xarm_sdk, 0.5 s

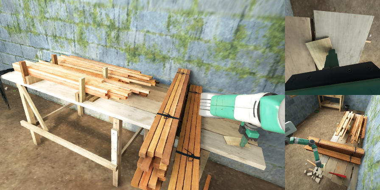R 509 -63 18, 0 0 -100, -97 -24 0, 0. Base. Camera -374 239 636, 84 31 -45, 38 -92 8
arm.set_servo_cartesian([509.1, -62.6, 17.9, -179.8, -0.1, -76.0])
arm.set_gripper_position(0)
base.move(0.0, 0.0, 0.0)

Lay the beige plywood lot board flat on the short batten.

arm.set_servo_cartesian([519.3, -51.7, 39.3, -179.8, -0.1, -75.5])
arm.set_gripper_position(309)
base.move(0.0, 0.1, 0.0)
